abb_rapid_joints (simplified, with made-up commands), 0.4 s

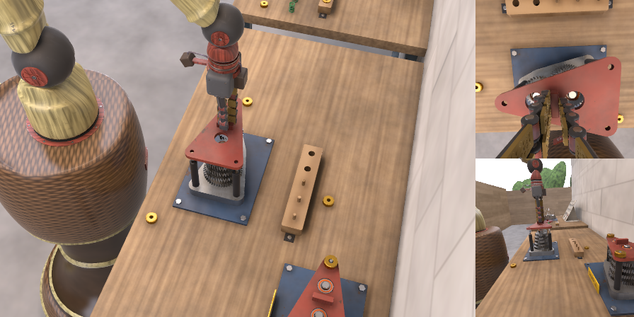R joints 10 -10 33 117 1 40 10, 411 -63 1035, 0 0 -100, -34 -94 0, 11. Torso joints 263. Camera 385 -898 2018, 4 59 -80, 100 -6 0
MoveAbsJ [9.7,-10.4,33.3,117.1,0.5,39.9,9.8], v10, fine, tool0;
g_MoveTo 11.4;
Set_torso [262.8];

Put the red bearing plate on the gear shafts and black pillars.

MoveAbsJ [9.7,-9.7,33.7,116.7,0.3,39.3,10.1], v20, fine, tool0;
g_MoveTo 0.0;
